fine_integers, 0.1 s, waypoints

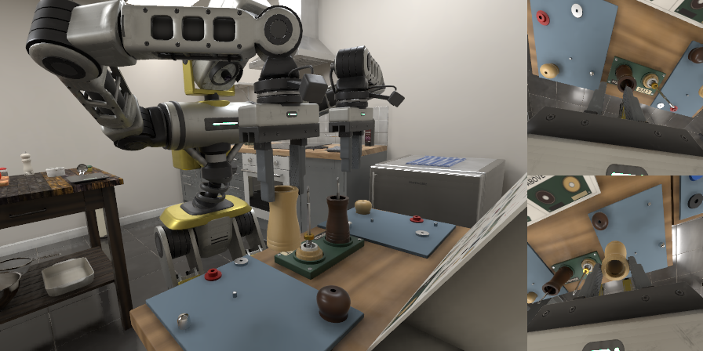R 483 -107 186, 1 0 -100, 2 -100 0, 46. L 413 140 184, 0 0 -100, 20 -98 0, 31. Base. Camera 792 -356 284, -81 56 -19, 58 81 -5
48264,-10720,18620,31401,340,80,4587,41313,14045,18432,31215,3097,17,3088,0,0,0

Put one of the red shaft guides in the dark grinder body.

44903,-4698,23934,31417,352,125,3595,42546,22054,14003,31253,3123,43,3088,5,2,3
